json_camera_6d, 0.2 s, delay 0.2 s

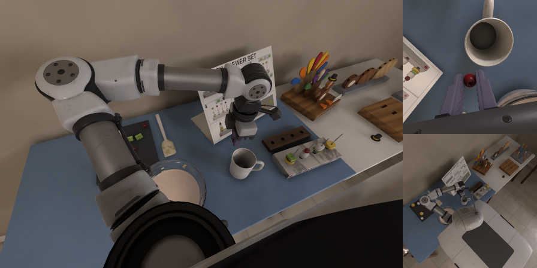R 114 19 550, -2 61 79, 13 79 -60, 19. Base. Head -22 52. Camera 605, 0 -61 -79
{"arm": {"position": [0.114, 0.019, 0.550], "rotation": [0.992, -0.089, 0.090, 0.126, 0.787, -0.604], "gripper": 0.019}, "base": [0.000, 0.000, 0.000], "head": [-0.385, 0.908]}

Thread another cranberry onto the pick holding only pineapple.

{"arm": {"position": [0.230, 0.039, 0.535], "rotation": [0.963, -0.208, 0.171, 0.269, 0.762, -0.589], "gripper": 0.016}, "base": [0.000, 0.000, 0.000], "head": [-0.386, 0.908]}
